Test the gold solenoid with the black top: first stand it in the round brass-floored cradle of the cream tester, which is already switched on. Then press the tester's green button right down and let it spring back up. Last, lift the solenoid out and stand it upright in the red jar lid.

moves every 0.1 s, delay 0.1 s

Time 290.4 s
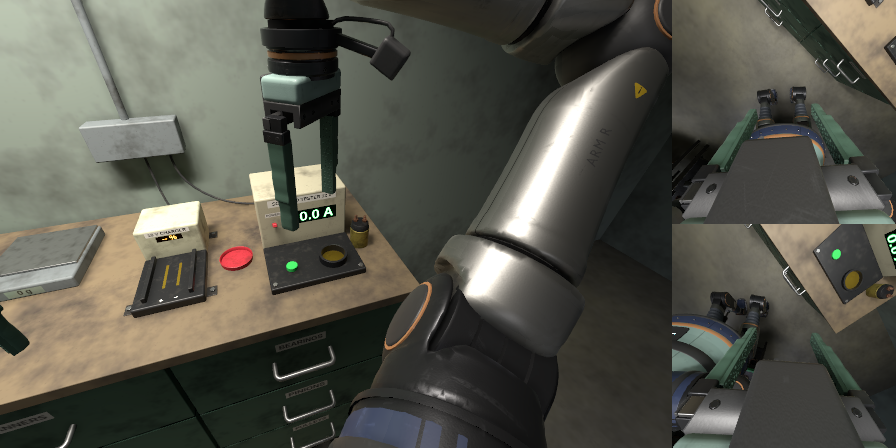C536 R490546326500600500545500589080e559503325 L434547272501600500546499589080e421499203

hold
R501503504500501500500
R503507511500503501500
R506513523501507502500
R510520535502510502500e513523510
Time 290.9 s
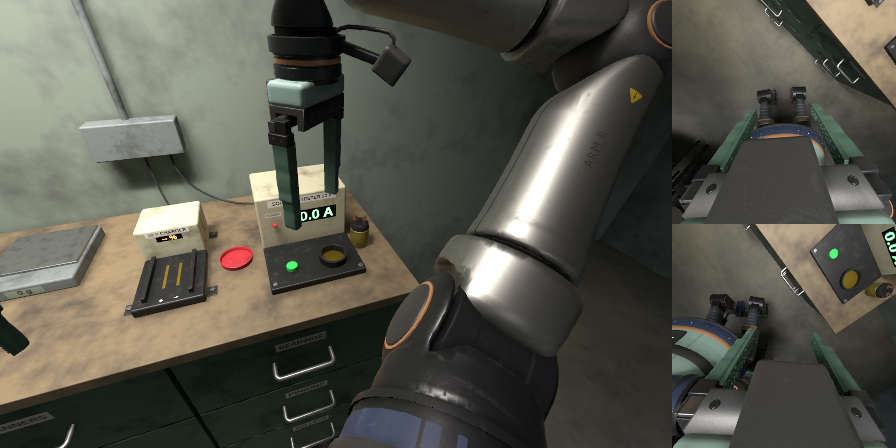C536 R491549331499600500549500587080e561507327 L434547272501600500546499589080e421499203

R513524542502512503500e515526509
R513525544502513503500e514525507
R513526545503513503500e513521503
R513527546503513502500e511515500
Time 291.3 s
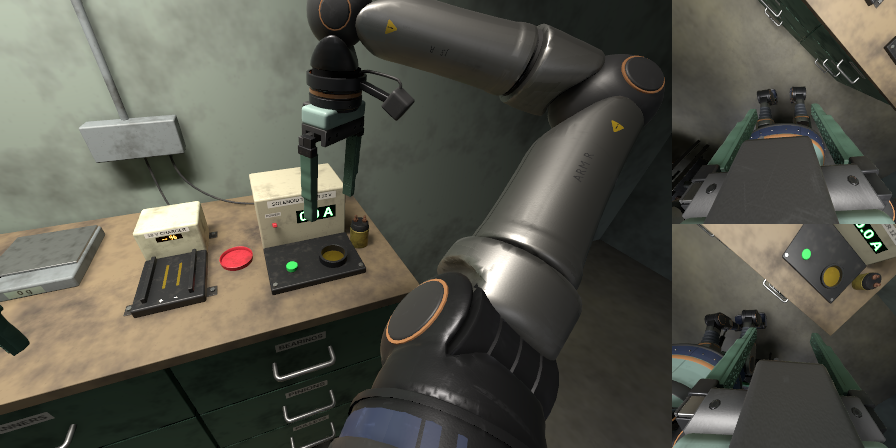C536 R496558347495600503562501578080e566515330 L434547272501600500546499589080e420499203

R514527546504513502500e509510498
R514527546504513502500e506507498
R514527546504513502500e505506499
R514526545504513502500e501505502
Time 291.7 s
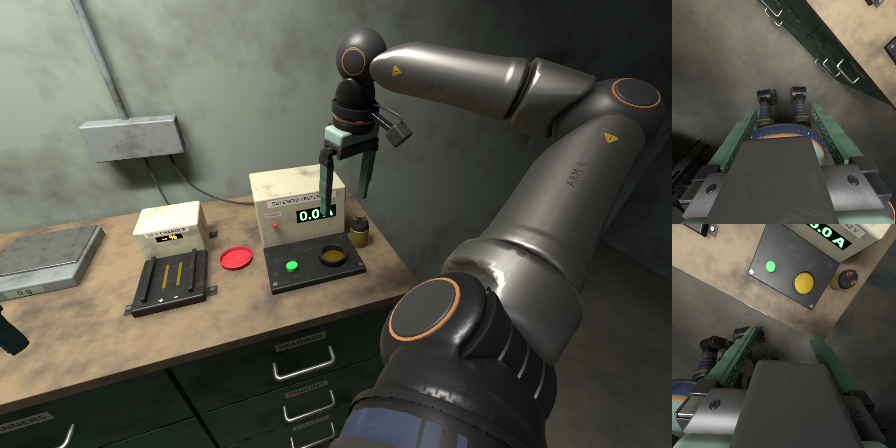C536 R502572369492599509578500563080e570521330 L434547272501600500546499589080e421499203

R514526546504513502500e499505504
R514526546504513502500
R514526547504513502500
R514525546505513502500
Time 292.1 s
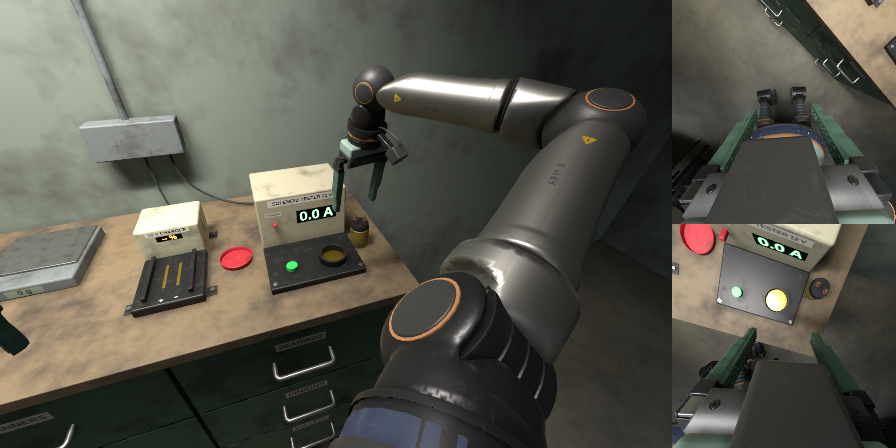C536 R507583389491598515588501547080e568524333 L434547272501600500546499589080e421499203

R515525546505513501500
R514525545505513501500
R512526542504511501500
R511526536504510501500
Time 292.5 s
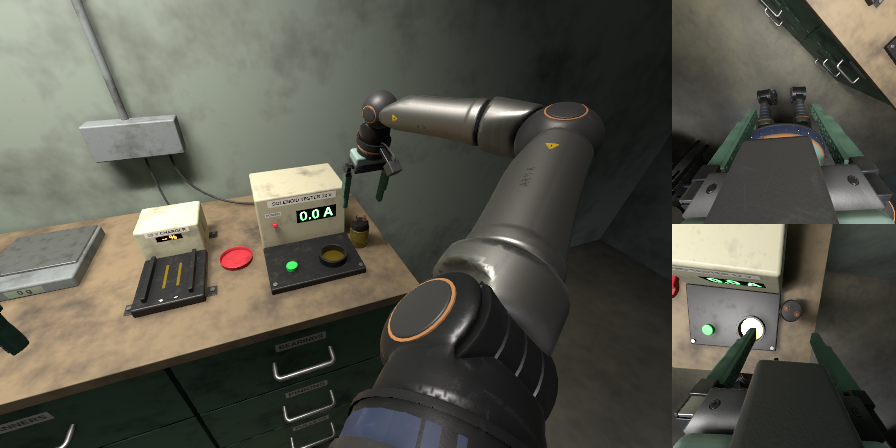C536 R513595408493597522595500530080e564530339 L434547272501600500546499589080e421499203

R508522525503507500500
R504516513502504500500
R502510506
hold
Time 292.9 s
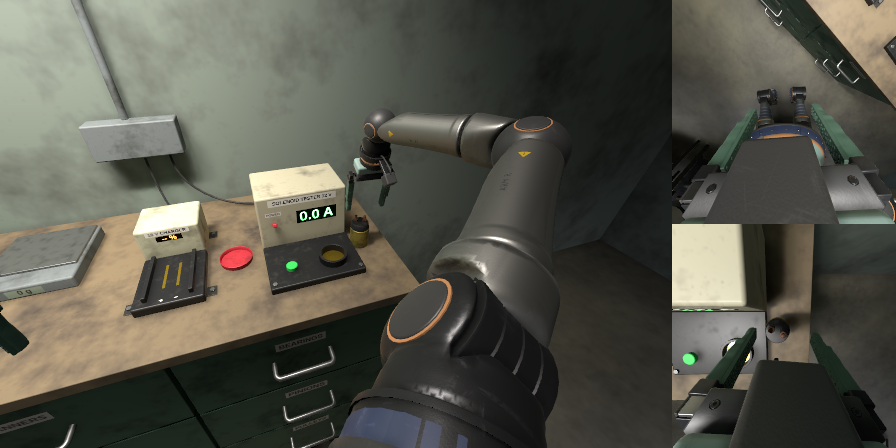C536 R515603415494597525597500523080e561534342 L434547272501600500546499589080e421499203

hold
hold
hold
R497506499
R494513498
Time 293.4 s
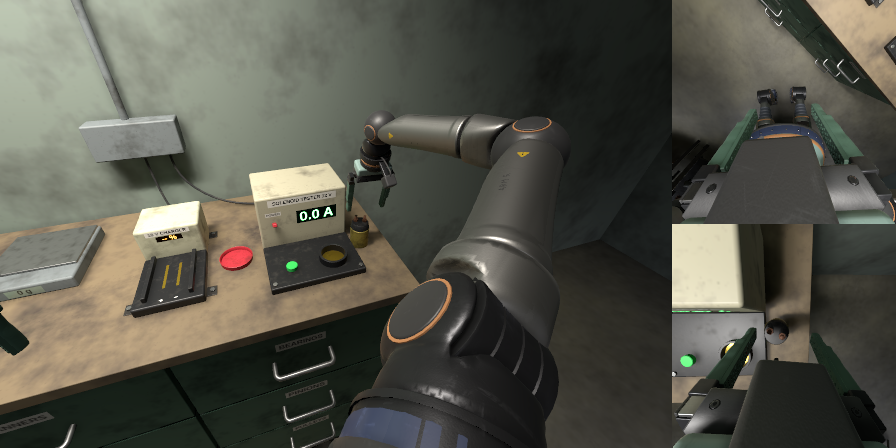C536 R515604415494597525597500523080e561534343 L434547272501600500546499589080e421499203

R493525498
R494534498
R497536499
R499531500
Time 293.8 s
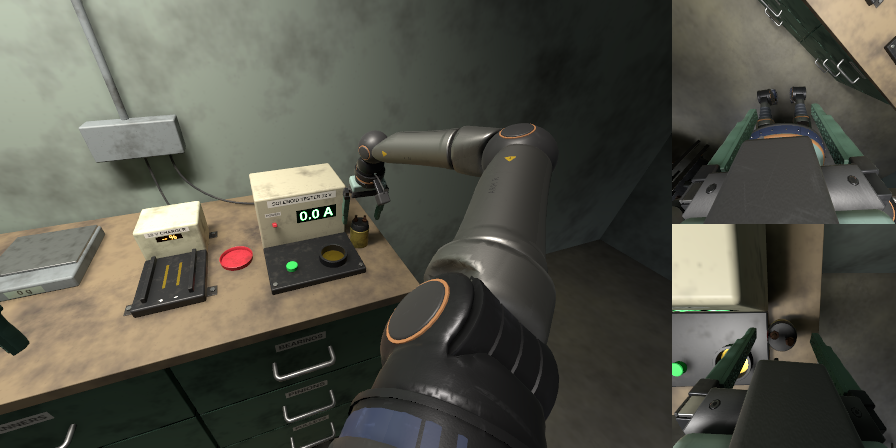C536 R512617414494597525597500523080e559537345 L434547272501600500546499589080e421499203

R500521501
R500513500500500500460
R501507500500500500460
R500504500500500500460
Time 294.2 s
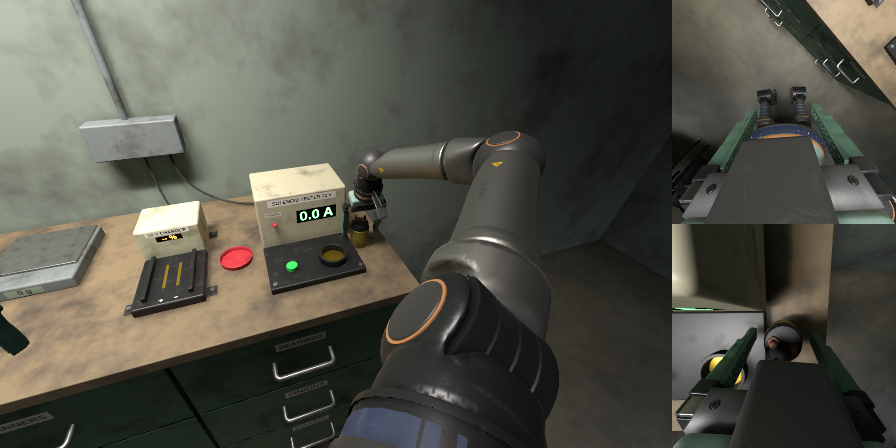C536 R512624414494597525597500523070e558540346 L434547272501600500546499589080e421499203

R500501500500500500460
R500500500500500500460
R501500500500500500460
R501500501501500500490
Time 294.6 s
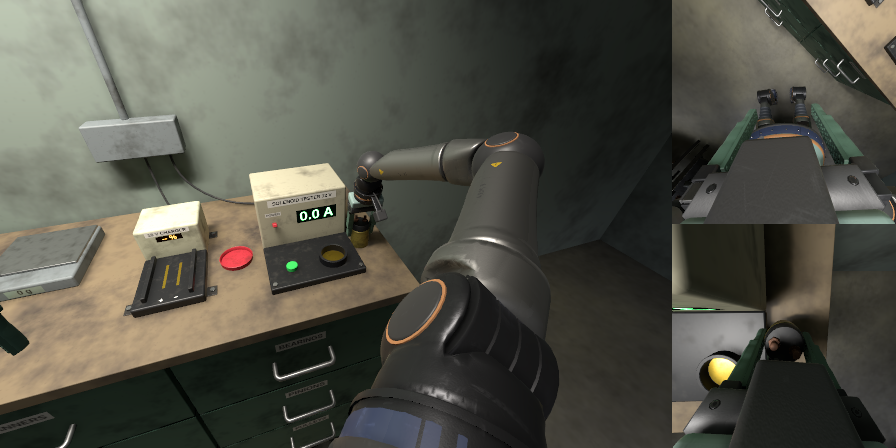C536 R512624414493597525597501523051e558540346 L434547272501600500546499589080e421499203

R501500501500500499490
R501500501500500499490
hold
R500500500
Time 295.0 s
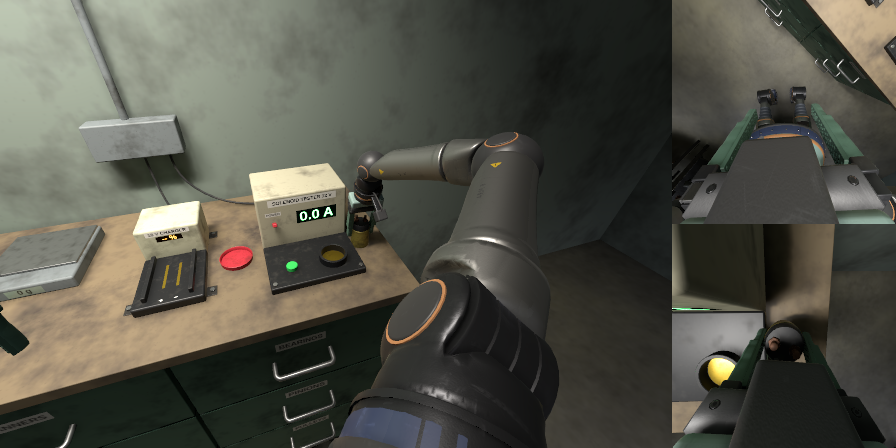C536 R512624414494597525597500523050e557540346 L434547272501600500546499589080e421499203

hold
R500498500
R500492500
R500484500
R498474499
R496468494
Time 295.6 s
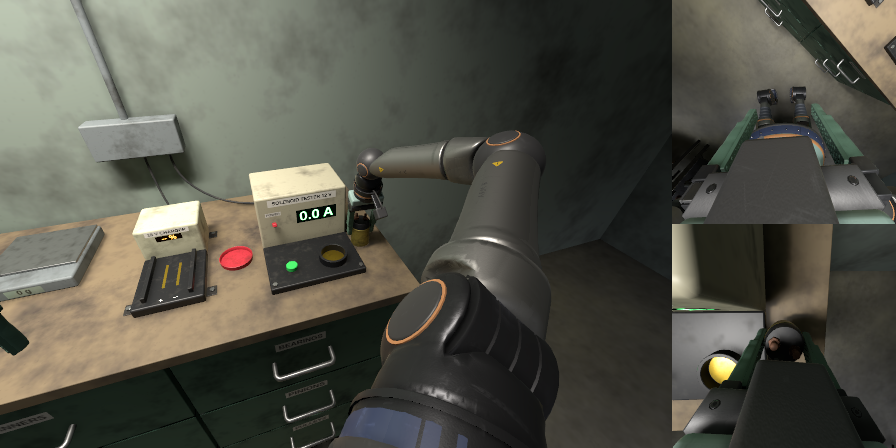C536 R512620414495597525597499523050e558538345 L434547272501600500546500589080e421499202

R487470485500500501500
R478476476
R471484468
R469489464e501498499
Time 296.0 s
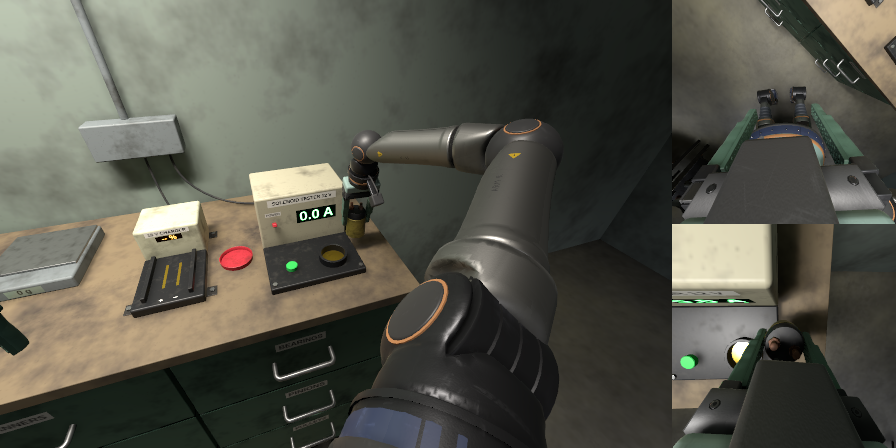C536 R506609406494597525597500523050e560533343 L434547272501600500546500589080e421499202

R471497466e499505502
R476503474e497505503
R485508484e497505503
R494508492
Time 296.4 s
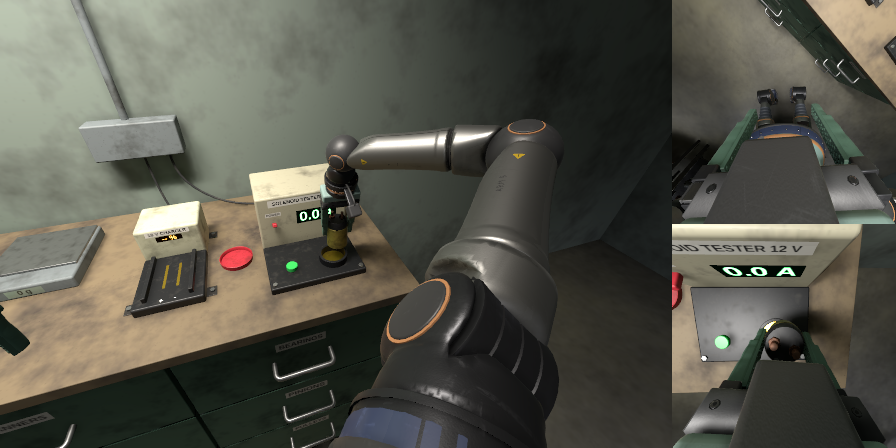C536 R495609393494597525597500523050e559535344 L434547272501600500546500589080e421499202

R498504496
hold
hold
hold
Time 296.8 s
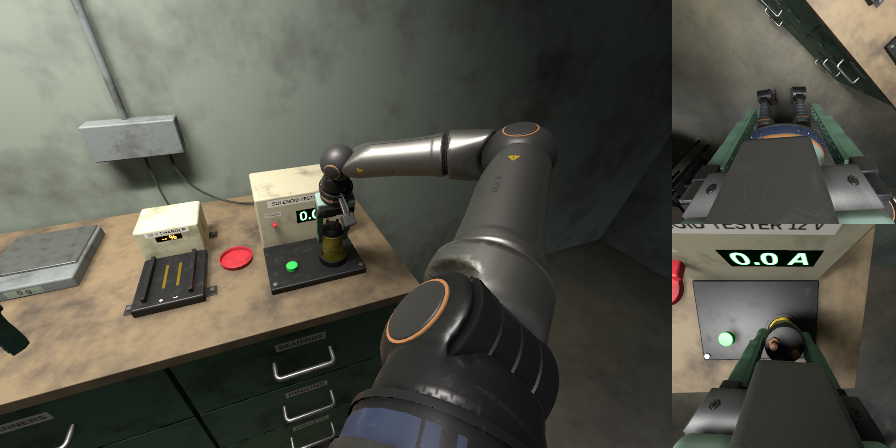C536 R494612392494597525597500523050e559536344 L434547272501600500546500589080e421499202

R500502500
R500507500
R500511500
R501511500
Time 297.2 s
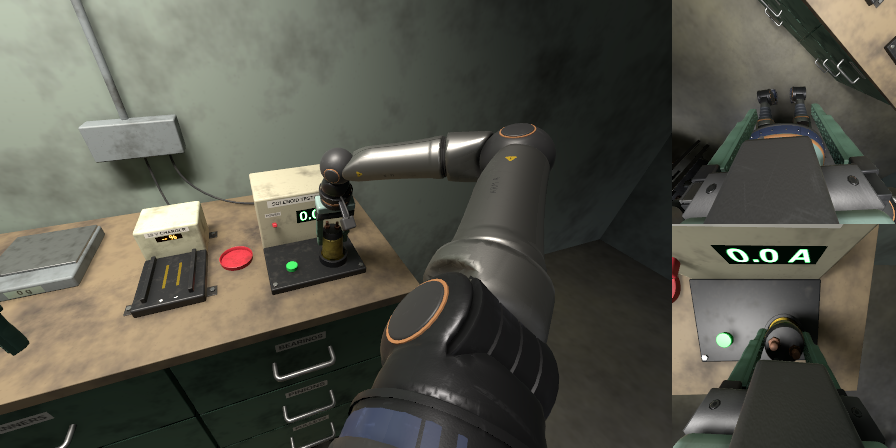C536 R494615392494597525597500523050e559537344 L434547272501600500546500589080e421499202

R501508500
R500505499
R499504499
R500503499
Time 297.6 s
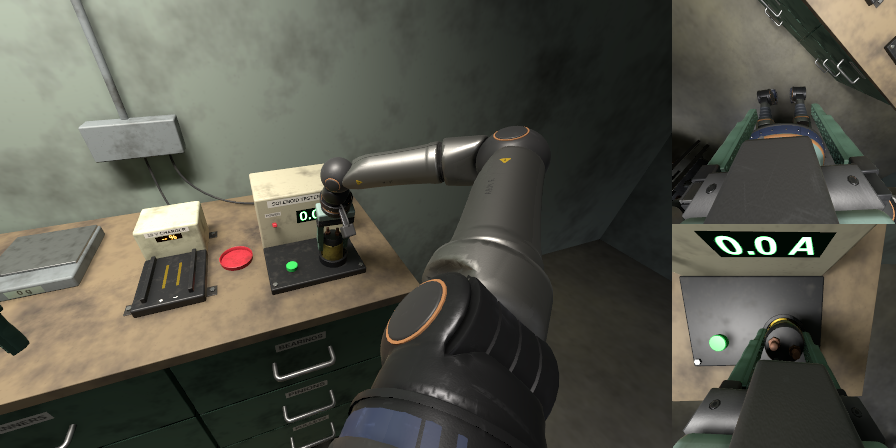C536 R493619392494597525597501523050e558538345 L434547272501600500546500589080e421499202

R501503500
hold
hold
R501502500500500499526
R501501499
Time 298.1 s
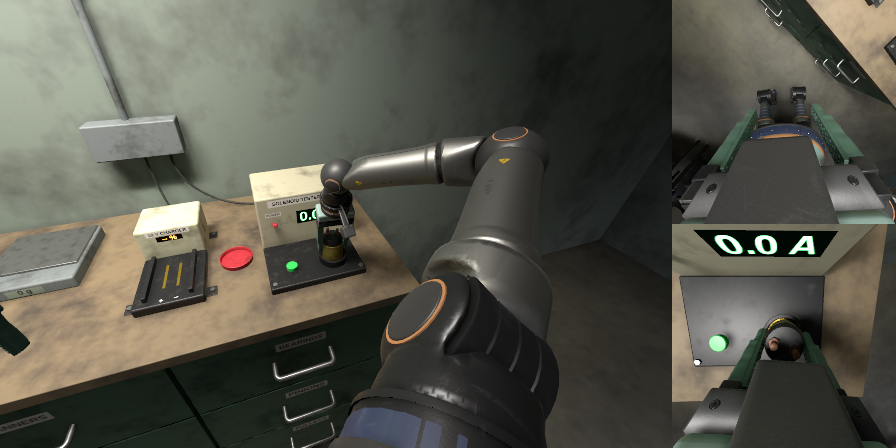C536 R494619392494597525597501523051e558538345 L434547272501600500546499589080e421499203

R501500493500501500500
R501499486500503500500
R497500477499505500500
R491502471498505500500
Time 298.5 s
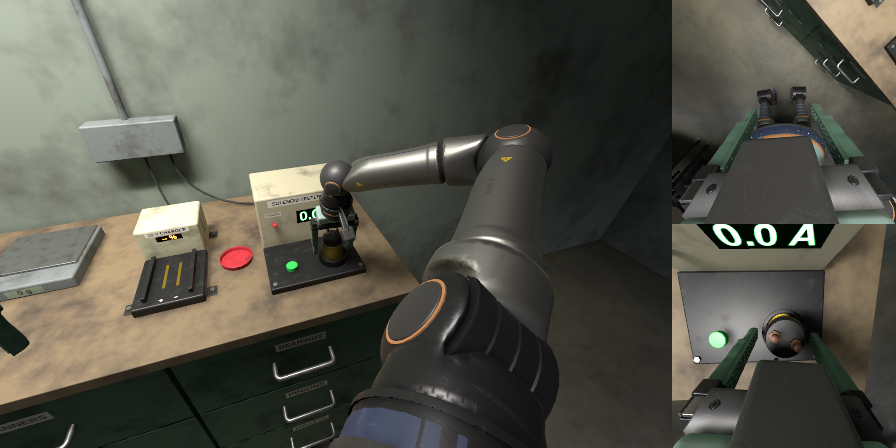C536 R494619388495597525598500520076e559536345 L434547272501600500546499589080e421499203

R481502474499504500500
R473501482499503500460
R470500491499502500460
R470500498500501500460
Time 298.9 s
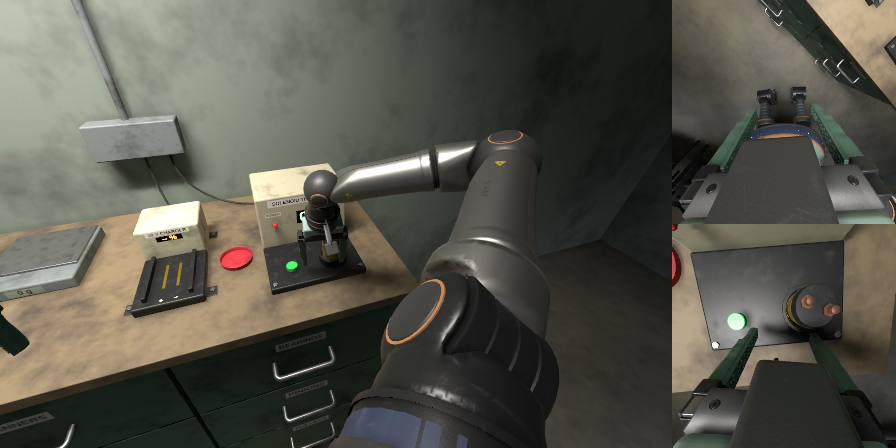C536 R485619378496597523599500515072e554544348 L434547272501600500546499589080e421499203

R473500502501500500460
R477500503501500500460
R480501504501500500460
R484502505501499500460
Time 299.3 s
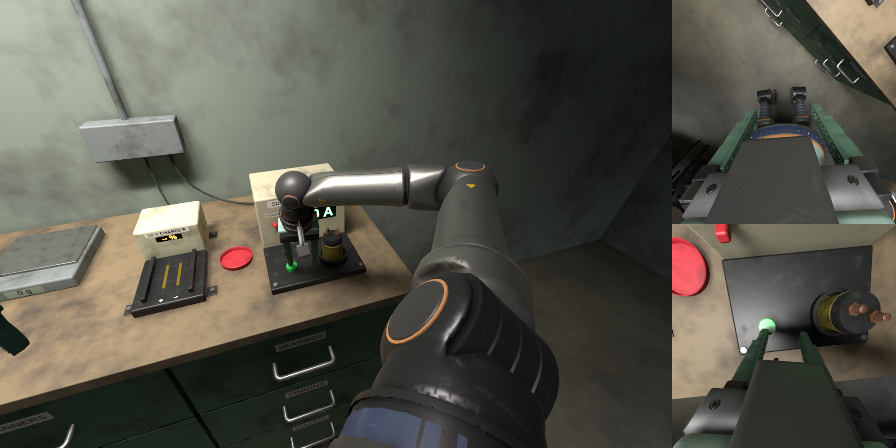C536 R475619379496597524599500514041e548554351 L434547272501600500546499589080e421499203

R488503504
R491503503
R494504502
R498506501
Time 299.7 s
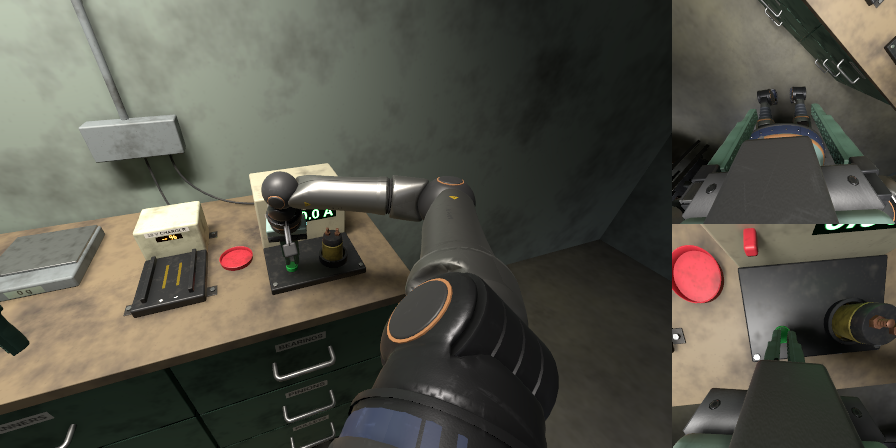C536 R469620381496597525599500515000e542560352 L434547272501600500546499589080e421499203

R500507500
R500509500
R500510500
R500511500
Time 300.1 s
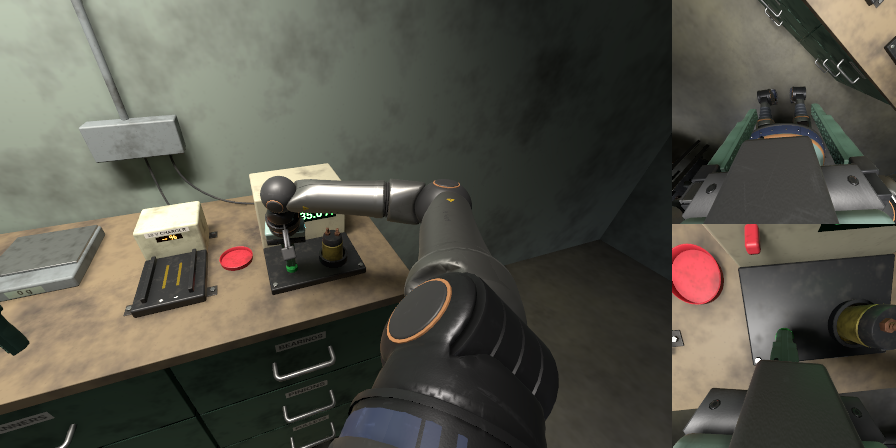C536 R468623381496597525599500515000e541561352 L434547272501600500546499589080e420499203

R500511500
hold
hold
R500504500499500499540
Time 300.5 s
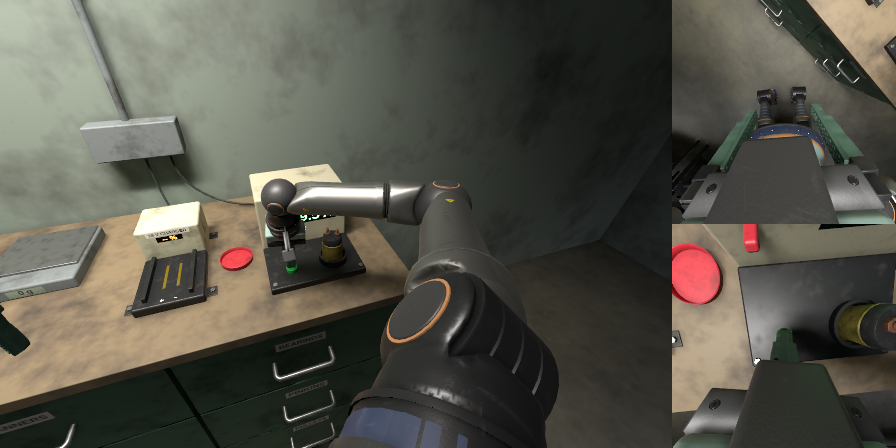C536 R468623381496596526599501515000e541561353 L434547272501600500546499589080e420499203

R501498500500500499540
R505494499501501500540
R509491497502503501540
R516493496503504501540
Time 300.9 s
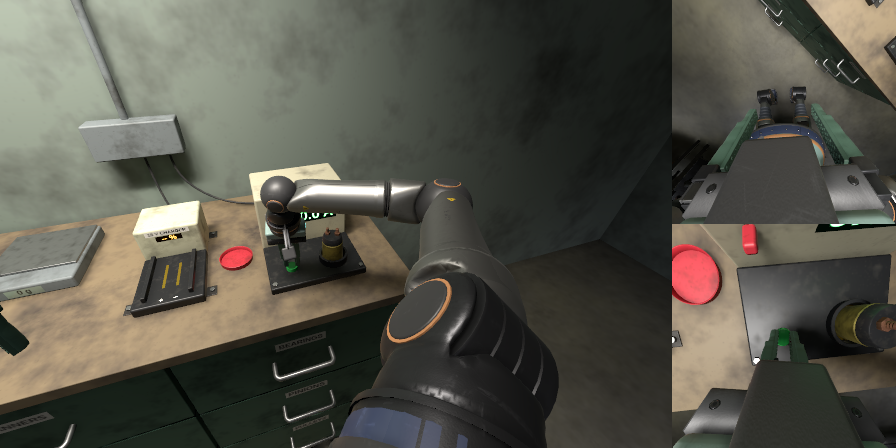C536 R470621381497596527599500513025e544559352 L434547272501600500546499589080e421499203

R521496497504504501540
R524499497504505500540
R524499498504505500500
R524499501504505500500
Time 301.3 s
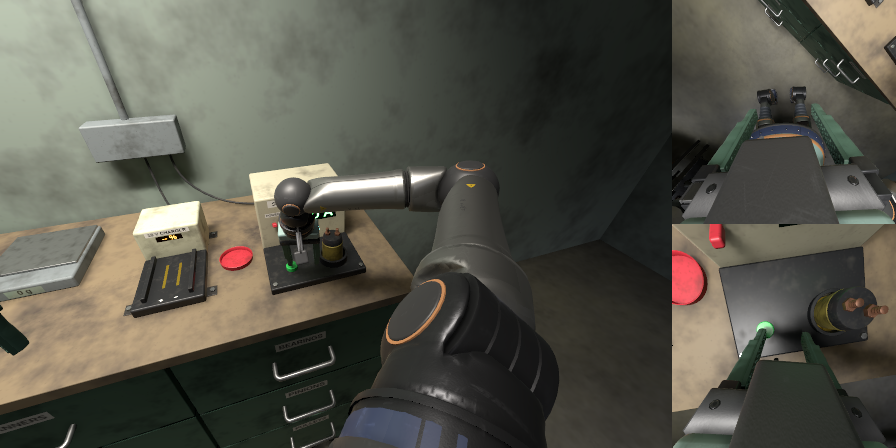C536 R479619379498595532600500506061e552548350 L434547272501600500546499589080e421499203

R524499503505504500500
R522498508506504500500
R521498514506503500500
R518498522507503500500
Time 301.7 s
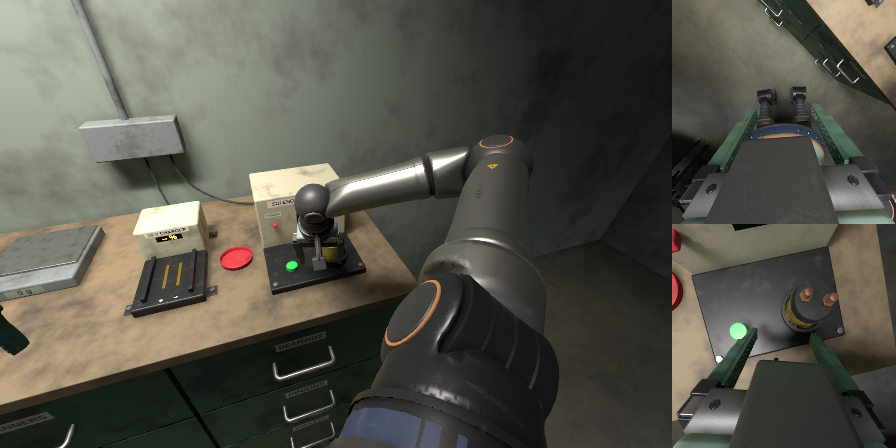C536 R489619382500592540600500500078e557538346 L434547272501600500546499589080e421499203

R514498527508503500500
R508498523507501499500
R503499515504500499460
R500499509502500500460
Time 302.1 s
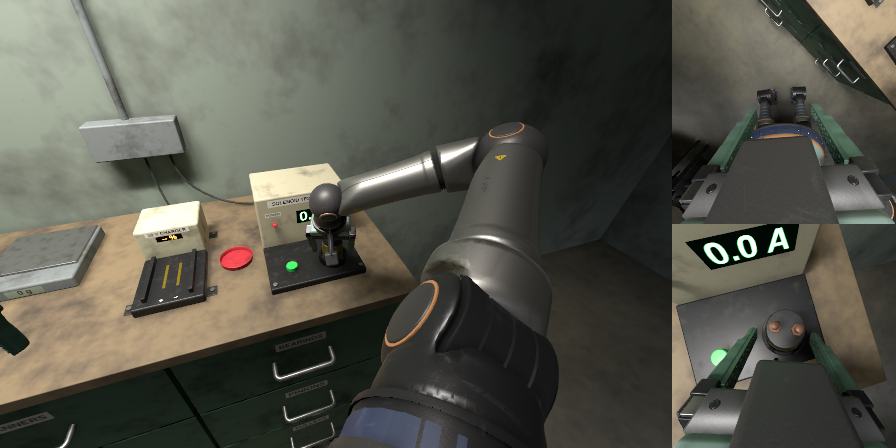C536 R494618391501587549600500498078e557537346 L434547272501600500546499589080e421499203

R499499504501500500460
R499500501501500500460
R499500501500500500460
R500500500500500500460
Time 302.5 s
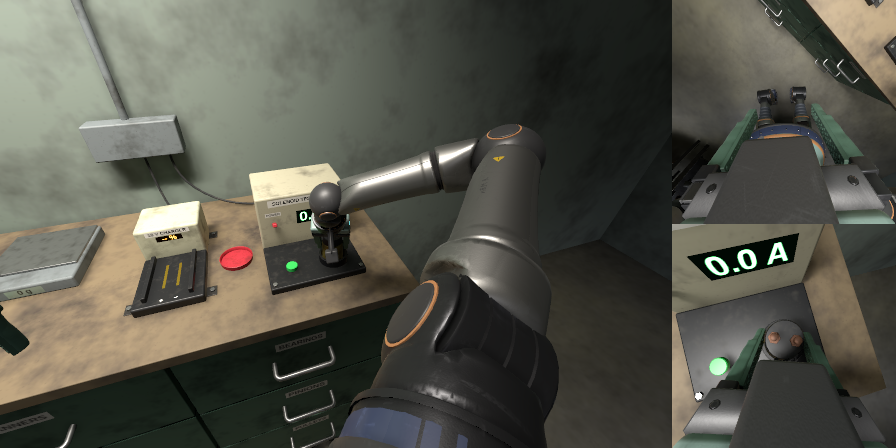C536 R494618393501587550600500497052e557537346 L434547272501600500546499589080e421499203

R500500500500500500490
R500500500500500500490
R500500500500500500490
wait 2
R500492500
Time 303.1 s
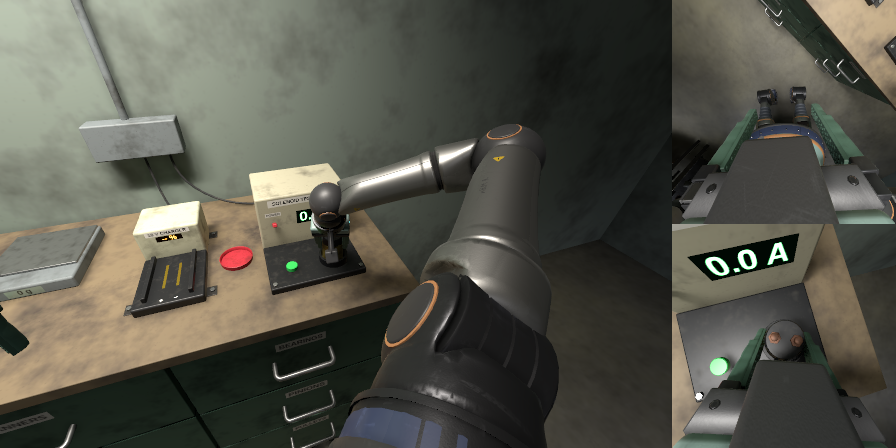C536 R494618393501587550600500497051e557537346 L434547272501600500546499589080e421499203

R500484500
R497476500
R493473498500499500500
R478479498500497500500
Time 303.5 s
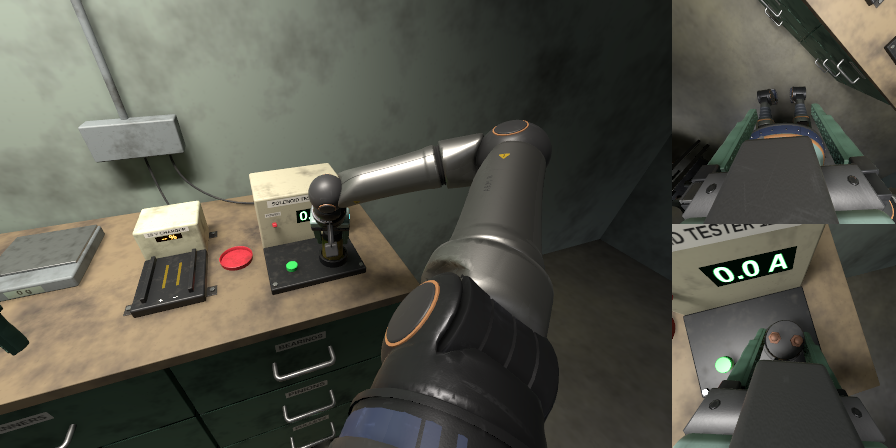C536 R493612393501587549600500498051e558535345 L434547272501600500546500589080e421499202

R464488496500495500500
R453496493500493500500
R448498491500492500500
R446500490499492500500e457552512
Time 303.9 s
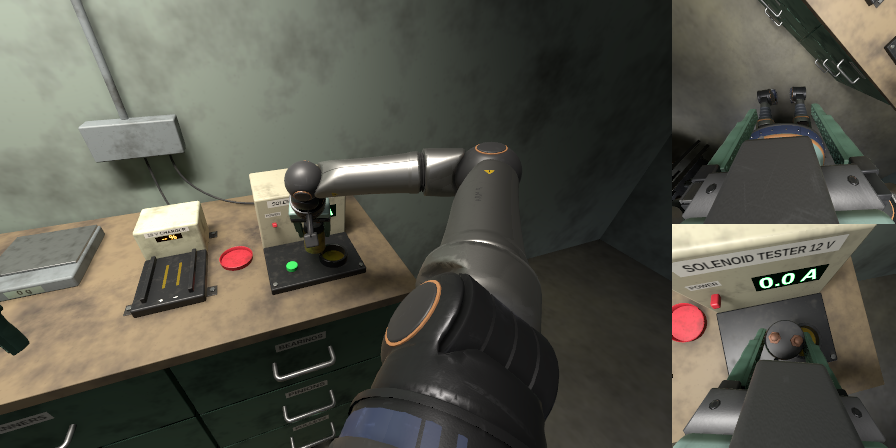C536 R477607391498587549600500506051e547554351 L434547272501600500546500589080e421499202

R446502491499493501500
R446502494500492501500
R446504498500492500500
R447506506501492500500
